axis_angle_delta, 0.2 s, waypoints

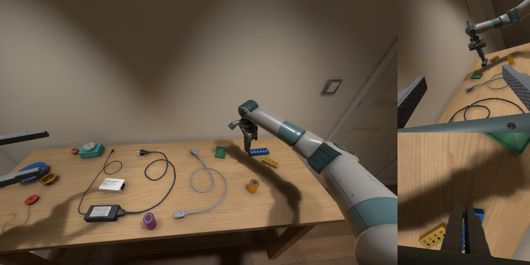R 709 -341 878, 2 -19 -98, 100 1 2, 5. L 497 426 1144, 37 -93 -7, -90 -34 -25, 128. Base. Camera 141 -8 1452, 79 -8 -61, -10 -99 0

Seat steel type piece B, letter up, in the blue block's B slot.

right position: 3.6 -5.5 -1.4; rotation: -0.99 0.11 0.09 11.6; gripper: 0.0
left position: 0.0 0.0 0.0; rotation: 0.29 -0.64 -0.71 0.1
base: 0.0 -0.1 0.0
